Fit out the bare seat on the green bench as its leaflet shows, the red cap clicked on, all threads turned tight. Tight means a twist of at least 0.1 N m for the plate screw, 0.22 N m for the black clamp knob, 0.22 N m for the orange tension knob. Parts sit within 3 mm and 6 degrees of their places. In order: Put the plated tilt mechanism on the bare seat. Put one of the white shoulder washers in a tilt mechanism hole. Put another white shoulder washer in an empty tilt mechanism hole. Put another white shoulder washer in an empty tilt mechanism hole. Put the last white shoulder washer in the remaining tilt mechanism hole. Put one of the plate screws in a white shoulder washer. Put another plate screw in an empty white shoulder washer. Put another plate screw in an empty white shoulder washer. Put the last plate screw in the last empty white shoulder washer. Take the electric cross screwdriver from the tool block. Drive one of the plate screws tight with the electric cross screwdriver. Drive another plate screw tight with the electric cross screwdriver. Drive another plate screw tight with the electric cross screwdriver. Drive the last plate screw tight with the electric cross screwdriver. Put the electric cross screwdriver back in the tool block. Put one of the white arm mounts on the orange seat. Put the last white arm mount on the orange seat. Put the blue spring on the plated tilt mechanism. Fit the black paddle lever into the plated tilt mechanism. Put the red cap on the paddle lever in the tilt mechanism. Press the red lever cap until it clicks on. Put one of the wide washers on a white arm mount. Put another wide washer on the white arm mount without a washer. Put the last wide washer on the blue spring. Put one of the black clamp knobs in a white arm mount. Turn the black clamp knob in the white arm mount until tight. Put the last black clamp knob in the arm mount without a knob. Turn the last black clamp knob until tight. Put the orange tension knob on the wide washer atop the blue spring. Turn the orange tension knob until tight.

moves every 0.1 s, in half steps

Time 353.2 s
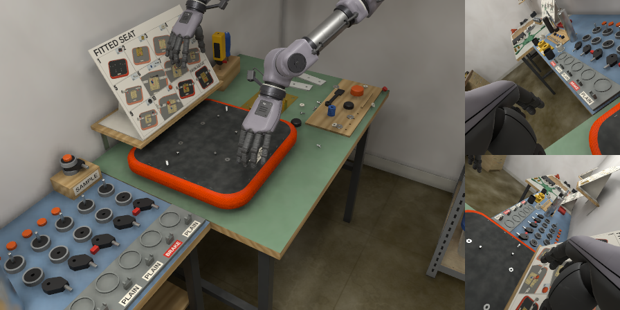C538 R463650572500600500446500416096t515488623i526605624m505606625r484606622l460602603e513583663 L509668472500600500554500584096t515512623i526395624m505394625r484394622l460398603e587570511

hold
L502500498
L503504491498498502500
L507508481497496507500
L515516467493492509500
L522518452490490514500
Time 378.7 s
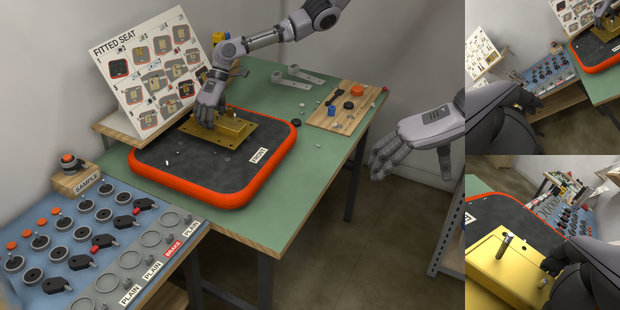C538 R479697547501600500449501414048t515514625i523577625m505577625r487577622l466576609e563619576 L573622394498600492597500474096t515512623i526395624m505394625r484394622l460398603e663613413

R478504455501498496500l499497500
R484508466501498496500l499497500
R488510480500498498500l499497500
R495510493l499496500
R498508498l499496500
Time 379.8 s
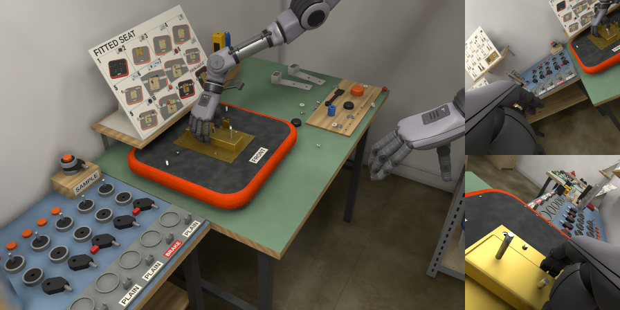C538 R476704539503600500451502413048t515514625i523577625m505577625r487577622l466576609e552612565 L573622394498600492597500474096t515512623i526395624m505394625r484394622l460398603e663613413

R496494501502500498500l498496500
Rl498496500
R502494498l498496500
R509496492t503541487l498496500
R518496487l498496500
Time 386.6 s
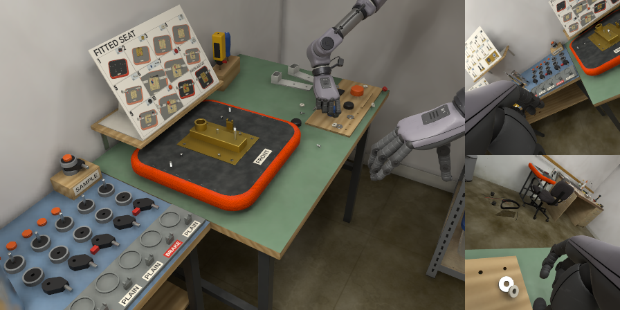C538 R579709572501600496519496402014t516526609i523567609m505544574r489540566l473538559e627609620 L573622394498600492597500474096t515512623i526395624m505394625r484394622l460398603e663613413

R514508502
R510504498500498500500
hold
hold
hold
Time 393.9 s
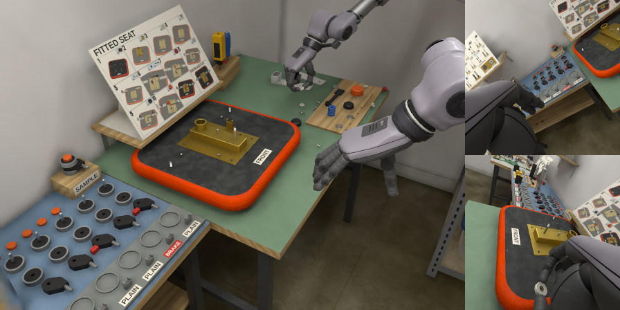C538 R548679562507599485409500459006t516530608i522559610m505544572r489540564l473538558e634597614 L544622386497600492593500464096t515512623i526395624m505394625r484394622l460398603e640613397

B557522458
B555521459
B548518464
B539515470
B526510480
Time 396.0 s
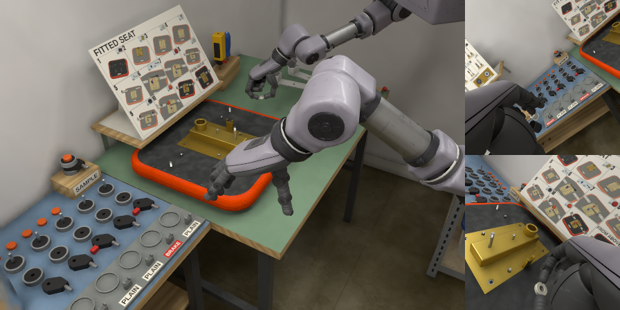C538 R516683558498599487401500516006t516530608i522559610m505544572r489540564l473538558e619613575 L505622380496600492587500451096t515512623i526395624m505394625r484394622l460398603e597613375

R446512507506540501500
R446514507506538499500
R448514507504538499500
R449514509504538501500
R450516507506540499500
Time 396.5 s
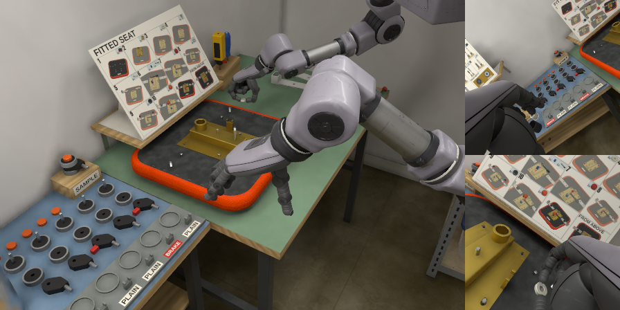C538 R502687560494600492413499549006t516530608i522559610m505544572r489540564l473538558e608624562 L505622380496600492587500451096t515512623i526395624m505394625r484394622l460398603e597613375

R450516505506540499500
R450516505506538499500
R452516506504538497500
R454518504504538497500
R454518504504538499500
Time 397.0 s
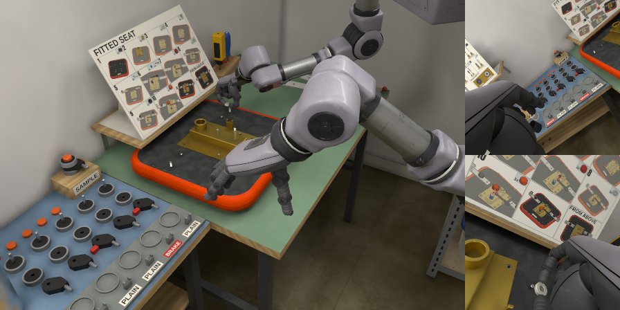C538 R489691562494600498436498577006t516530608i522559610m505544572r489540564l473538558e590630550 L504622380496600492587500451096t515512623i526395624m505394625r484394622l460398603e597613375

R456520502504540497500
R456522502504540497500
R456524502504538497500
R460526501504536497500
R462528501504534497500
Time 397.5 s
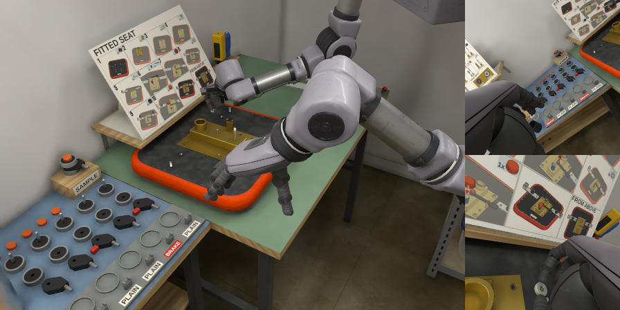C538 R477698563497600502467497594006t516530608i522559609m505544572r489540564l473538558e569631541 L505622380496600492587500451096t515512623i526395624m505394625r484394622l460398603e597613375

R467530500502530498500
R482528501502520498500
R492524501502510498500
R496516501500504500500
R496510499500502500500
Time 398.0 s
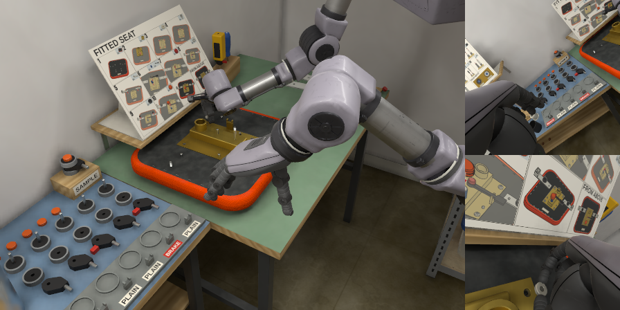C538 R473704563498600503480496598006t516530608i522559609m505544572r489540564l473538558e556628537 L505622380496600492587500451096t515512623i526395624m505394625r484394622l460398603e597613375

R498504500500502500500
hold
R500500500
hold
hold
R494512499
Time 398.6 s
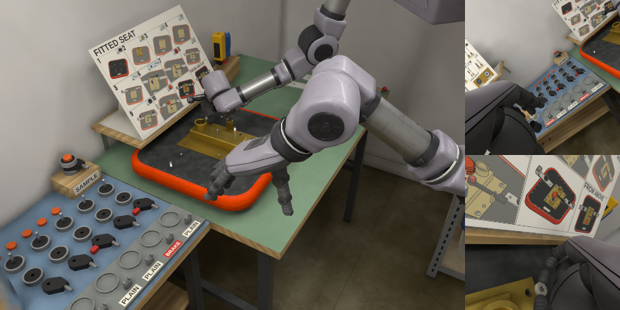C538 R473704563498600503480496598006t516530608i522559609m505544572r489540564l473538558e556628537 L504622380496600492587500451096t515512623i526395624m505394625r484394622l460398603e597613375

R487522498
R489522498
R496516499
hold
hold
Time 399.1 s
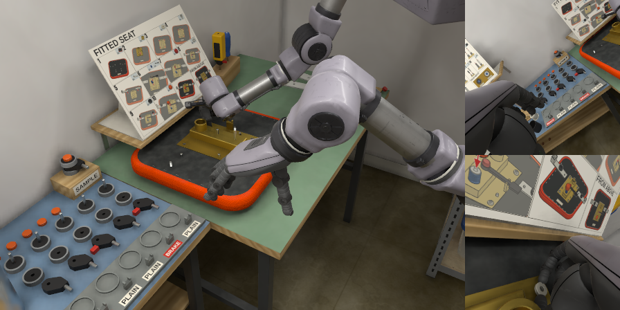C538 R471709562498600503480496598006t516530608i522559609m505544572r489540564l473538558e551626536 L505622380496600492587500451096t515512623i526395624m505394625r484394622l460398603e597613375

hold
Ri500499500
Rt500501500i500499500
Rt500499500i500501500
hold
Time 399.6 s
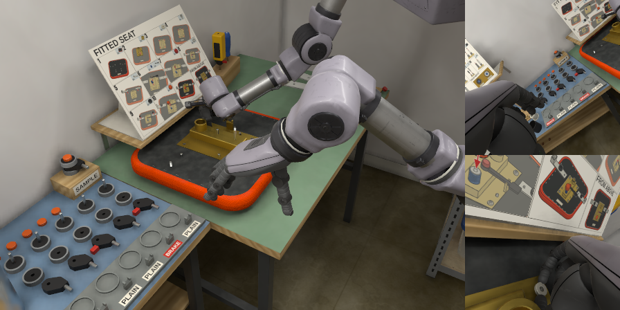C538 R471709562498600503480497598007t516530609i522559610m505544572r489540564l473538558e551626536 L504622380496600492587500451096t515512623i526395624m505394625r484394622l460398603e597613375

Rt500498500i500501500
Ri500501500
Rt500496500i500503500
Rt500495500i500504500
Rt500496500
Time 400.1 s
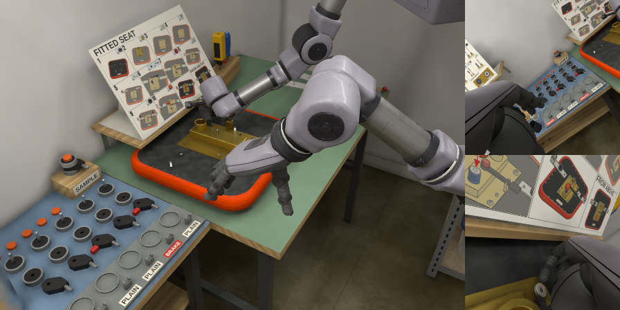C538 R471709562498600503480497598013t516526608i522562610m505544572r489540564l473538558e551626536 L504622380496600492587500451096t515512623i526395624m505394625r484394622l460398603e597613375

hold
hold
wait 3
R494500499
R490500502t501500500
R490500504
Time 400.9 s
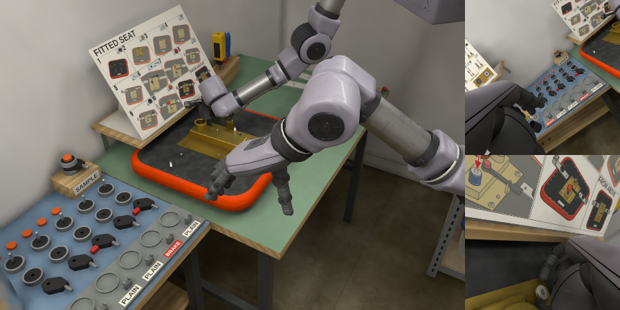C538 R470709563498600503480497598014t515524608i522564610m505544572r489540564l473538558e550626536 L505622380496600492587500451096t515512623i526395624m505394625r484394622l460398603e597613375

R494500503
R497500505
R499500506t501499501
hold
hold
